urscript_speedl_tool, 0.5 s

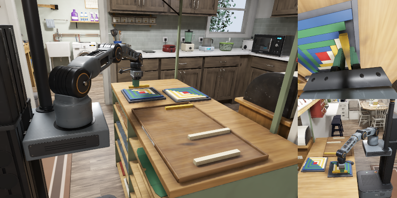R -86 379 1303, -1 100 -1, -33 1 94, 17. Base. Camera 435, 1 35 94, 100 -2 0

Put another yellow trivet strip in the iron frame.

speedl(in_tool([0.009, -0.008, 0.038, -0.01, 0.00, 0.00]), a=5)
rq_move(169)
set_base([0.000, 0.000, 0.000])
